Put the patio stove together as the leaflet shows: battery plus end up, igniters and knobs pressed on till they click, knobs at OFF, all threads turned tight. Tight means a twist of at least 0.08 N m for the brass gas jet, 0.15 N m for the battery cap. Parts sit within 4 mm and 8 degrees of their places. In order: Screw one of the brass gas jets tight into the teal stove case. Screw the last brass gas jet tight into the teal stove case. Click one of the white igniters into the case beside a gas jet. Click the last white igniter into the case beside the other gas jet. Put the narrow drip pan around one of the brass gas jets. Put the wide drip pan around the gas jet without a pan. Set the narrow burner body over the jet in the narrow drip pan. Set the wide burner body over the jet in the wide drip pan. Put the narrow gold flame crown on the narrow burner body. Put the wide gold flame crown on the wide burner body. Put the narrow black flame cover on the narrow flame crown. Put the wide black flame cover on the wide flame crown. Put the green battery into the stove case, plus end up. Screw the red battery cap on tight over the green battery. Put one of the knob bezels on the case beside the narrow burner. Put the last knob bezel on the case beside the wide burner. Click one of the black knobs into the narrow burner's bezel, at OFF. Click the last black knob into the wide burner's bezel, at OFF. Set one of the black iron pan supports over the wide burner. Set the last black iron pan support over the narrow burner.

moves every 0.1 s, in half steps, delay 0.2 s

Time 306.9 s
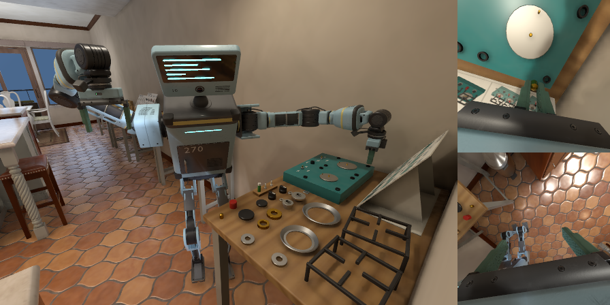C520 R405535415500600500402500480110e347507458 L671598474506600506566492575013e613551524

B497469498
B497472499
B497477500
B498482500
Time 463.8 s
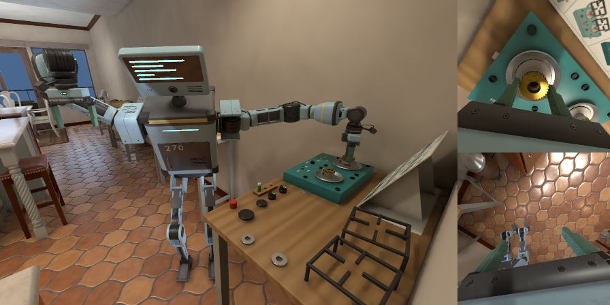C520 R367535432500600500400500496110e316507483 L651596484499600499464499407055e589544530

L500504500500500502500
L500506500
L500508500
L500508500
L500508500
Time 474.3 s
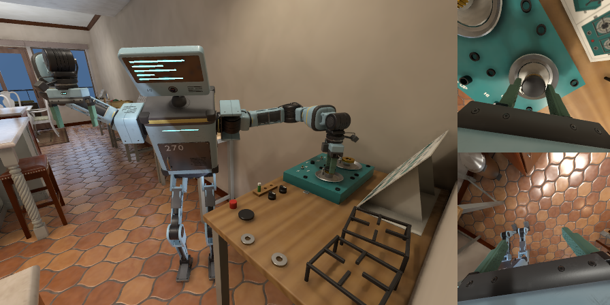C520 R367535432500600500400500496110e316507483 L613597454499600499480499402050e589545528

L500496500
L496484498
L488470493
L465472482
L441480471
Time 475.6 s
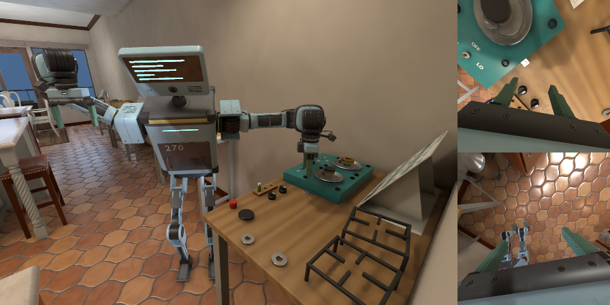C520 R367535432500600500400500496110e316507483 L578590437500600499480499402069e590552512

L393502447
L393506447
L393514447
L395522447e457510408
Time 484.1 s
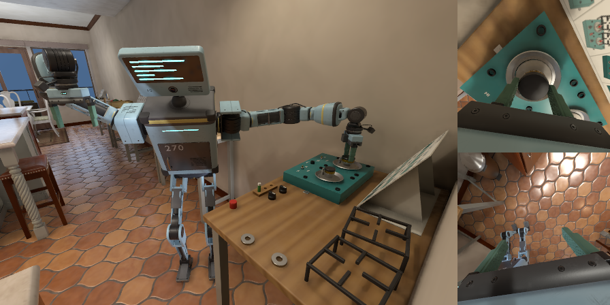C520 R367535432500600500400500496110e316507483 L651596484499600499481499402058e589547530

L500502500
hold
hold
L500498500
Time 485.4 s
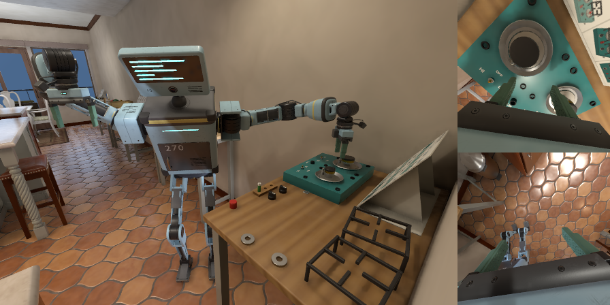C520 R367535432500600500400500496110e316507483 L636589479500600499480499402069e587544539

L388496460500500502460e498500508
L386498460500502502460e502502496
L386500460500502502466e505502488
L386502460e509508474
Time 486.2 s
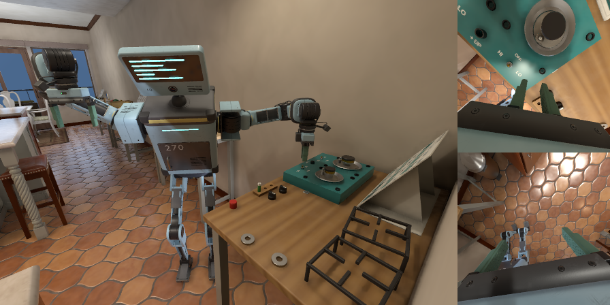C520 R367535432500600500400500496110e316506483 L584587462500600500479500402027e587545538

L388512460
L392518460500502502500
L396524465
L407532469
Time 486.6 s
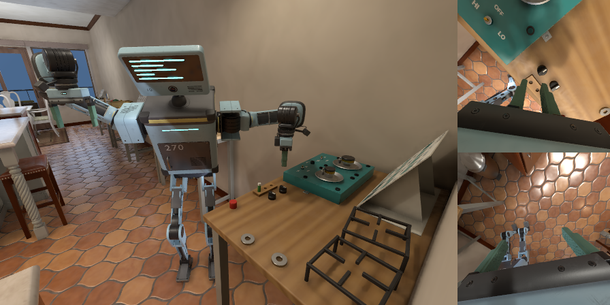C520 R367535432500600500400500496110e316507483 L559589454500600500478500402027e590548523

L423536474
L447540481
L467542488
L484536495
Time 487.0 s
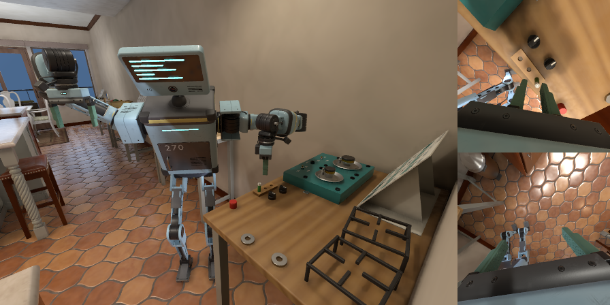C520 R367535432500600500400500496110e316507483 L539595448499600501477501403027e590554504

L494524498
L498512500
L500506500
hold
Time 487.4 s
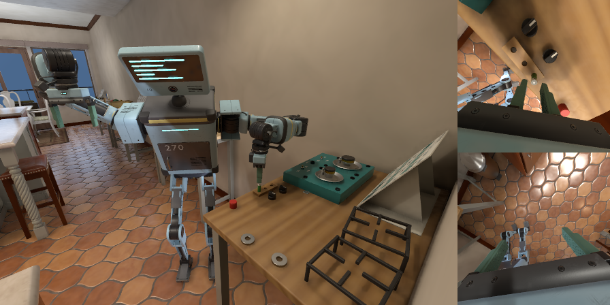C520 R367535432500600500400500496110e316507483 L534603446499600501477500403027e589557500

hold
hold
L500510500
L502520500
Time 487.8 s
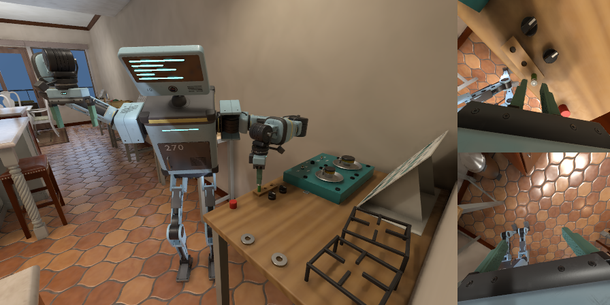C520 R367535432500600500400500496110e316507483 L534604446499600501477500403027e589557500

L502520500
L500514500
L500508498
hold
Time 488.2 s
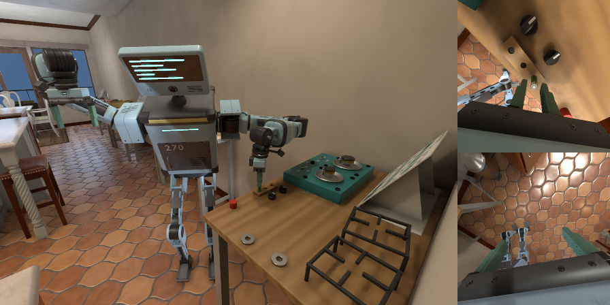C520 R367535432500600500400500496110e316507483 L534607446499600501477500403027e589557501

hold
L498500502500500500473
hold
L500500500
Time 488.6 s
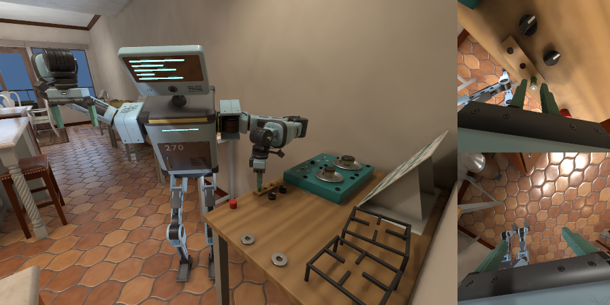C520 R367535432500600500400500496110e316507483 L534608446499600501477500403027e589558501

hold
hold
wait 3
L500478500
L502456502
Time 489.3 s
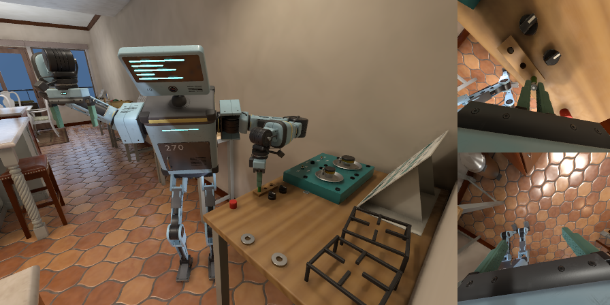C520 R367535432500600500400500496110e316507483 L534608446499600501477500403012e589558501

L514444509
L533444520
L558452537
L581462554
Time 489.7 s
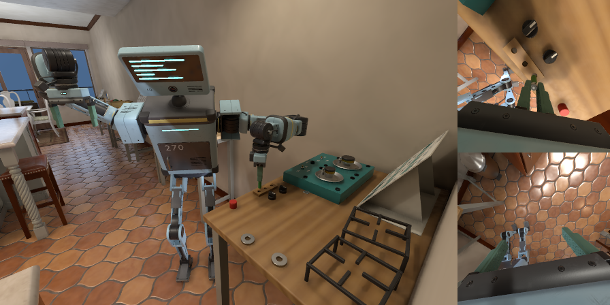C520 R367535432500600500400500496110e316507483 L535600447499600500477500403012e589556502

L595472563500498500500e496464626
L601480567e484472627
L605486567e474474623
L605490569500498498500e466476610
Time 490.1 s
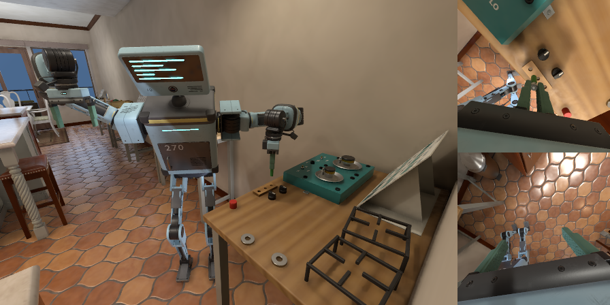C520 R367535432500600500400500496110e316507483 L552591457499600500478500403012e590548523

L605492569e463482596
L605494569e464490580
L605496567500498500500
L603498567
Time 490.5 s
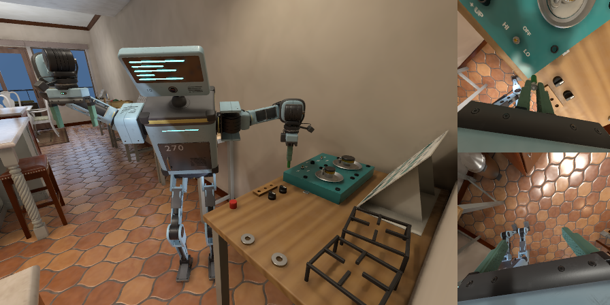C520 R367535432500600500400500496110e316507483 L575589472499600499479499402012e583543548

L595502563
L583502556e483500527
L570504546e491504514
L556506535e496504508
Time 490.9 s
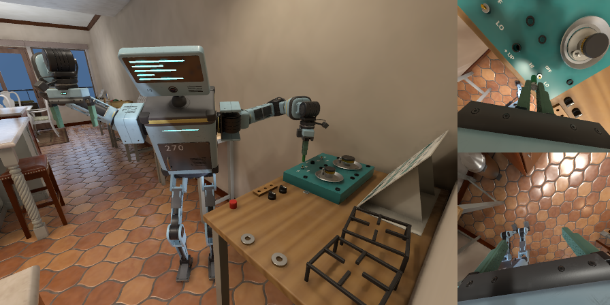C520 R367535432500600500400500496110e316507483 L597589486498600499480498402012e577541560

L541508526502498498500
L525508517
L512508509
hold
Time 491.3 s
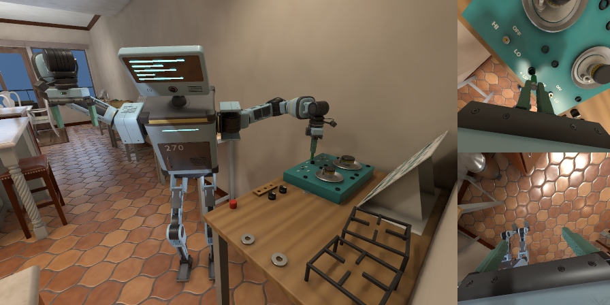C520 R367535432500600500400500496110e316507483 L610590494499600499480499402012e575542563

L500502498
hold
hold
hold
hold
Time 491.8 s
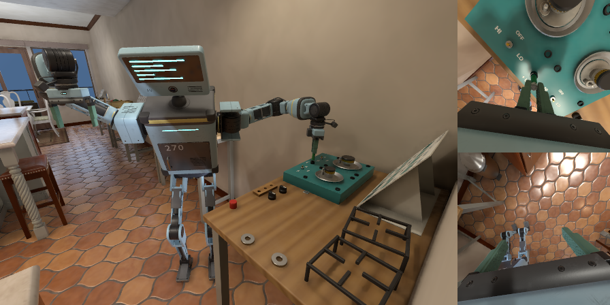C520 R367535432500600500400500496110e316507483 L611591495499600500481499402012e575542563

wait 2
L500502500
L500504500
L500506500
L500508500
L500510500
L500510500
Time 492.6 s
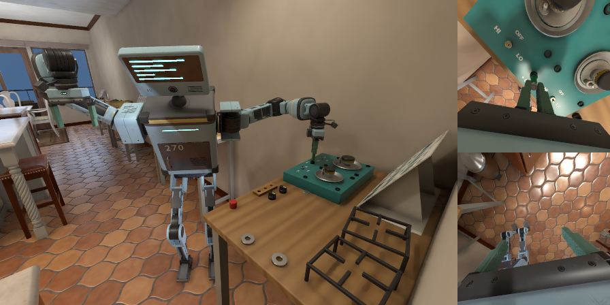C520 R367535432500600500400500496110e316507483 L611592494499600499481499402012e575542563

L500506500
L500502500
L500500500498500500500
hold
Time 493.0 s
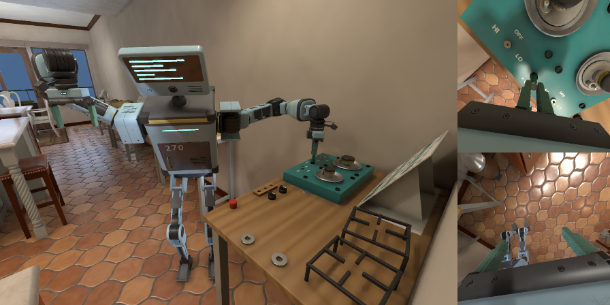C520 R367535432500600500400500496110e316507483 L611594494499600500481499402012e575542563

L500502500
L500514500
L500524500
L500530500
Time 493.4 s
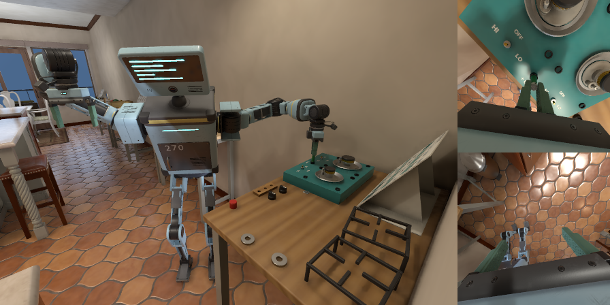C520 R367535432500600500400500496110e316507483 L611594495499600499481499402012e575542563

L500530500
L500524500
L500518500
hold
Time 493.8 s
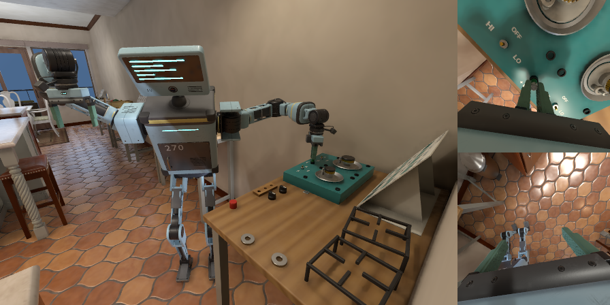C520 R367535432500600500400500496110e316507483 L611600495499600499481499402012e575543563

hold
hold
L500500500500500500510
hold
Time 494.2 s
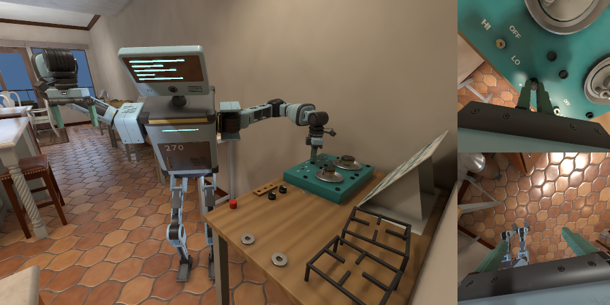C520 R367535432500600500400500496110e316507483 L611602494499600499481499402012e575543563

hold
hold
L496492498
L492476496500498500500e500502500
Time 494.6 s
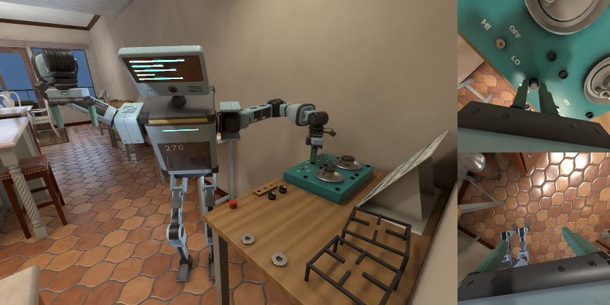C520 R367535432500600500400500496110e316507483 L611602494499600499481498402022e575543563

L479470485500492500500e502500496
L455476470500482500500e507498488
L434486453502474500500
L417492440500464500500
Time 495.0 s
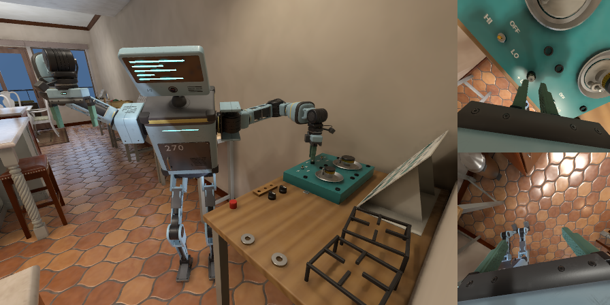C520 R367535432500600500400500496110e316507483 L608598492499600499485498401022e575543563

L407496433500456500500
L403498431500448502500e528504453
L403500431500442502500e533510442
L403500431500438500500e534508430
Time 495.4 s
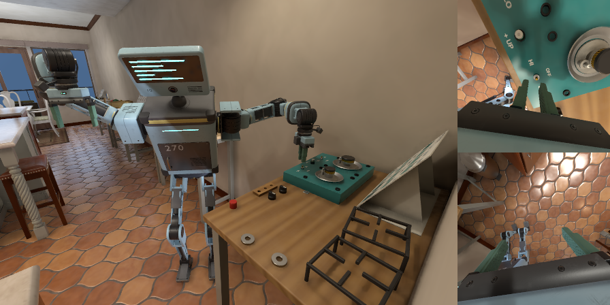C520 R367535432500600500400500496110e316507483 L589596479500600500514500401022e578542558

L401500431500436500521e534510416
L403502431498436502500e533520408
L405504433498436502500
L407504433500434502500
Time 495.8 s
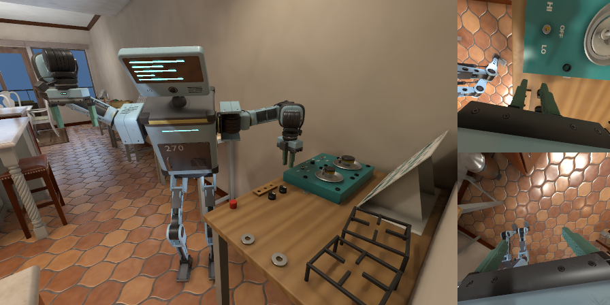C520 R367535432500600500400500496110e316507483 L567596465500600500557500418033e586544542

L405506433500434502500
L403506431500434500500
L401508431500434500500
L401510433500436502500
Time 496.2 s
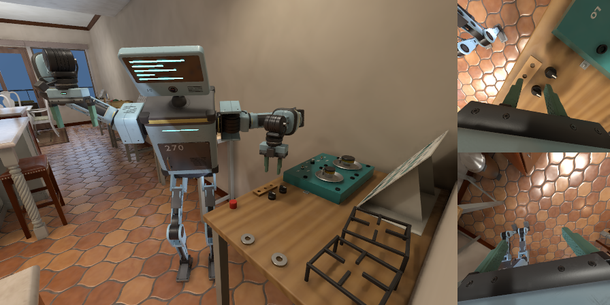C520 R367535432500600500400500496110e316507483 L546597451499600500589501454043e590550517

L401512433500440502500e465530370
L403516433500446500500
L409518435498452500500
L421522446500460502500
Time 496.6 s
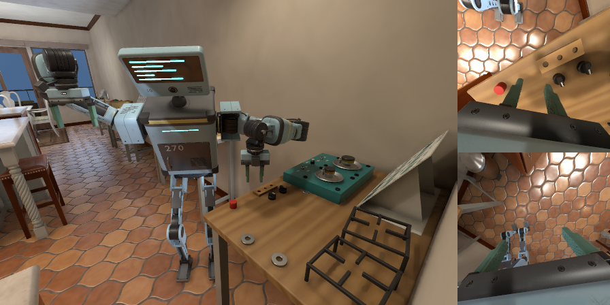C520 R367535432500600500400500496110e316507483 L525599436499600501600501499043e585559487

L434526457500468502500
L450532467498478500500
L467532476498486500500
L483526487500492500500
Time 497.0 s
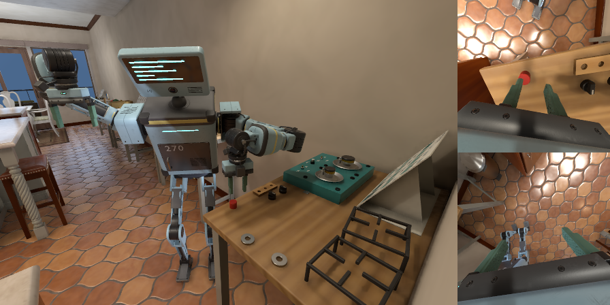C520 R367535432500600500400500496110e316507483 L510603426499600501597501525043e574564467

L494520496500494500500
L498512500
L500504500
hold
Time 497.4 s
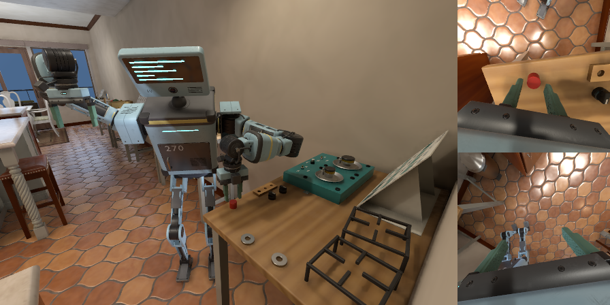C520 R367535432500600500400500496110e316507483 L505610423500600501594500533043e570567462

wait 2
L500516500
L500532498500502500500
L502534500
L500524500
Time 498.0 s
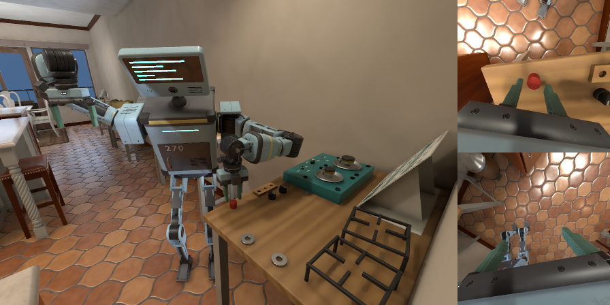C520 R367535432500600500400500496110e316507483 L505610423499600501595500533043e570568463

L500512500
hold
hold
L500500500500500500460
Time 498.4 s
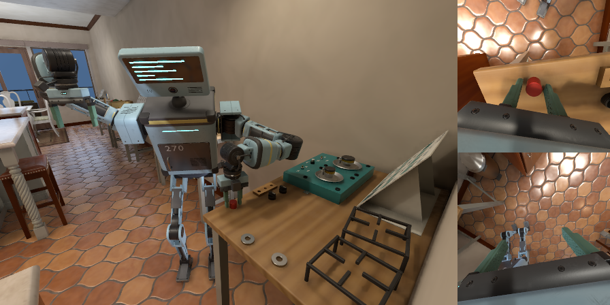C520 R367535432500600500400500496110e316507483 L505616423499600501595500532043e570571463

L500500500500500500460
L500500500500500500461
hold
hold
